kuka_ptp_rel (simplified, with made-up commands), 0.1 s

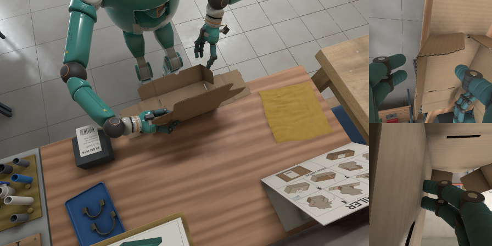R joints 89 52 -38 63 -53 71 15, 656 -87 841, 3 92 -39, -100 2 -3, 0, tips 0 -19 143, 12 -3 142, -12 -7 141. L joints 121 77 -66 126 -86 76 81, 481 111 893, 28 -26 -92, 96 7 27, 62, tips 0 40 145, 12 -39 147, -12 -38 147. Torso joints 306. Base. Camera 975 -185 1646, -33 14 -93, 38 93 1

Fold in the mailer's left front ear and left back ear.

R: PTP_REL {A1 -0.01, A2 0.04, A3 -0.01, A4 0.15, A5 -0.03, A6 -0.08, A7 0.09}
L: PTP_REL {A1 2.14, A2 -5.76, A3 -1.56, A4 -1.67, A5 -2.12, A6 3.50, A7 3.33}
L: GRIP(61.8)
